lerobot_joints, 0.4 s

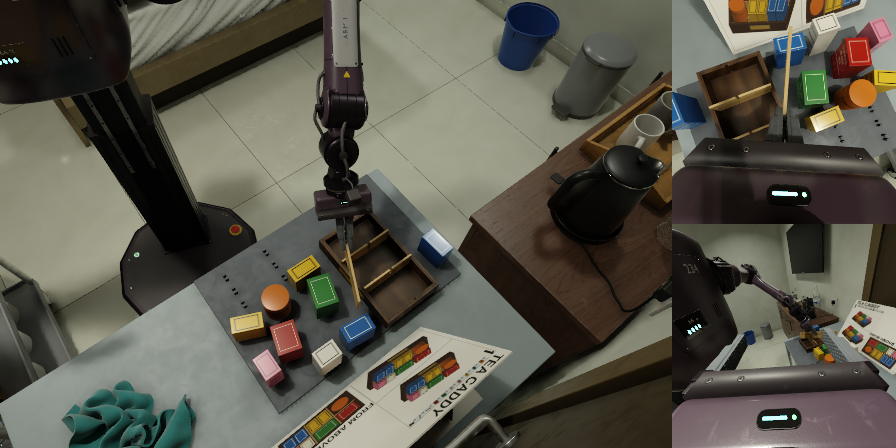R joints 37 97 -55 136 -3 52 -104, 319 -97 477, -8 99 -7, 99 8 -11, 110. L joints 74 93 -115 108 -16 -11 -93, 433 442 147, 54 -6 -84, -11 -99 0, 4. Torso joints 896. Base. Camera 845 272 1015, -46 16 -87, 29 96 2
{"right_j1.pos": 37.4, "right_j2.pos": 96.5, "right_j3.pos": -55.3, "right_j4.pos": 136.4, "right_j5.pos": -2.6, "right_j6.pos": 52.3, "right_j7.pos": -104.0, "right_grip.pos": 100, "left_j1.pos": 74.0, "left_j2.pos": 93.4, "left_j3.pos": -115.4, "left_j4.pos": 107.7, "left_j5.pos": -16.2, "left_j6.pos": -10.9, "left_j7.pos": -92.8, "left_grip.pos": 3, "t1.pos": 896.5, "forward.pos": 0.0, "left.pos": 0.0, "turn_left.pos": 0.0}

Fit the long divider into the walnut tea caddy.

{"right_j1.pos": 37.4, "right_j2.pos": 96.5, "right_j3.pos": -55.3, "right_j4.pos": 136.3, "right_j5.pos": -2.7, "right_j6.pos": 52.3, "right_j7.pos": -104.0, "right_grip.pos": 100, "left_j1.pos": 72.9, "left_j2.pos": 92.7, "left_j3.pos": -114.7, "left_j4.pos": 104.3, "left_j5.pos": -16.2, "left_j6.pos": -17.2, "left_j7.pos": -78.9, "left_grip.pos": 0, "t1.pos": 896.5, "forward.pos": -0.2, "left.pos": 0.0, "turn_left.pos": 0.0}
